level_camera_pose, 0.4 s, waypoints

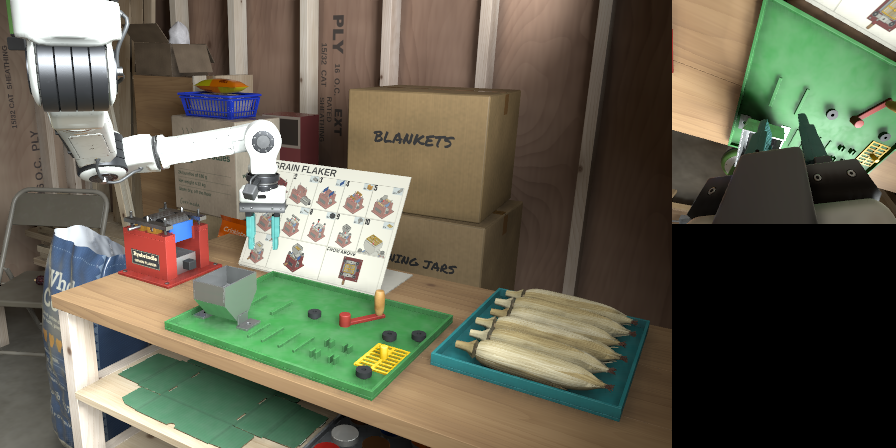R -150 393 1237, -1 100 0, 100 1 2, 40. Base. Camera 544, 0 27 96, 100 -2 0
R462598559499600500600501502040 B500500500

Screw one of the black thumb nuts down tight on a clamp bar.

R486607546500600500598500519040
